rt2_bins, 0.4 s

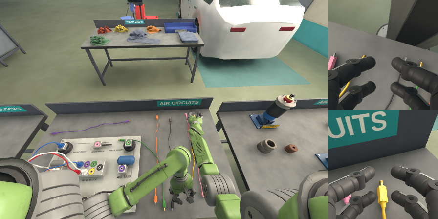R 664 -220 55, 85 -20 -49, -22 -98 0, 19, tips 19 -17 147, 18 18 147, -18 18 147, -18 -18 147. L 145 -82 125, -40 -14 -91, -34 94 0, 19, tips 18 18 147, 18 -18 147, -18 -18 146, -18 18 146. Base. Camera 108 2 810, 63 2 -78, 3 -100 0

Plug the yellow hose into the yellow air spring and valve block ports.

0 126 129 117 130 128 128 217 128 128 128 128 128 128 128 128 128 128 128 128 128 128 128 128 128 128 217 128 128 128 128 128 128 128 128 128 128 128 128 128 128 128
